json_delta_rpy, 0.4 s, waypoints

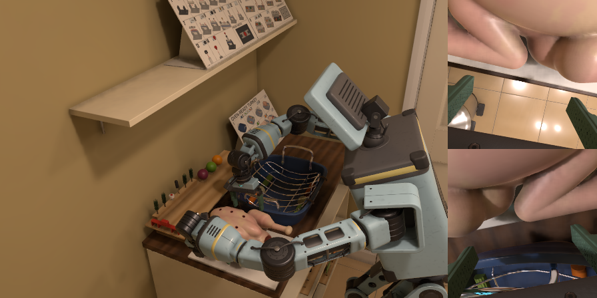R 538 6 111, -15 6 -99, 96 -23 -16, 110. L 594 284 84, -21 -31 -93, -97 20 15, 110. Base. Camera 190 1228 1097, 29 -82 -49, -95 -30 -7

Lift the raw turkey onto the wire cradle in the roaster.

{"right": {"position": {"x": 1.0, "y": 4.2, "z": -22.5}, "rotation": {"roll": 1.5, "pitch": -0.5, "yaw": -0.7}}, "left": {"position": {"x": -2.1, "y": -10.1, "z": -24.1}, "rotation": {"roll": 0.0, "pitch": -0.1, "yaw": 0.0}}, "base": {"forward": 0.0, "left": 0.1, "turn_left": 0.0}}
